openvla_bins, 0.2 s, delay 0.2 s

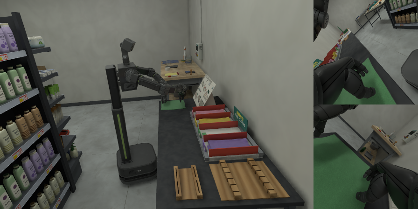R 249 -43 2066, 9 91 39, 4 -40 92, 40, tips 13 13 105, 18 66 106, 3 66 105, -11 66 102, -23 68 92. L 66 -29 2078, 9 94 34, 4 -34 94, 40, tips 12 -13 105, 18 -66 105, 3 -65 105, -10 -66 103, -23 -67 92. Base. Camera 782, -10 -93 -37

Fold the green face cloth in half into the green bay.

129 133 130 128 128 128 124 128 128 128 128 128 128 128 128 128 128 128 128 128 128 128 129 132 130 128 128 128 125 128 128 128 128 128 128 128 128 128 128 128 128 128 128 128 128 128 128
